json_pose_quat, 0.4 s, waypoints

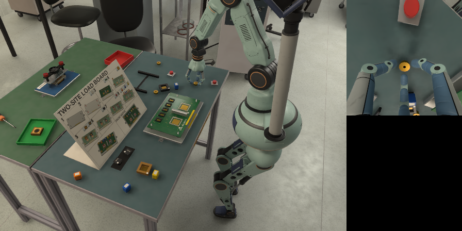R 305 -192 26, 0 0 -100, 17 99 0, 36, tips 0 -26 147, 22 13 146, -23 13 147. Base. Camera 160 1122 987, 15 -71 -68, -98 -21 1
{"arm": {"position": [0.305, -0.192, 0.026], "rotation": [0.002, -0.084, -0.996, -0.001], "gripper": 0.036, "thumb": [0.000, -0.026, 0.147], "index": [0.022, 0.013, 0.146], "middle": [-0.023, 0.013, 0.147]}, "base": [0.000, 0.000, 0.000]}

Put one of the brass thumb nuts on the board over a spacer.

{"arm": {"position": [0.305, -0.192, 0.016], "rotation": [0.001, -0.084, -0.996, -0.001], "gripper": 0.020, "thumb": [0.000, -0.017, 0.147], "index": [0.016, 0.010, 0.146], "middle": [-0.014, 0.009, 0.147]}}
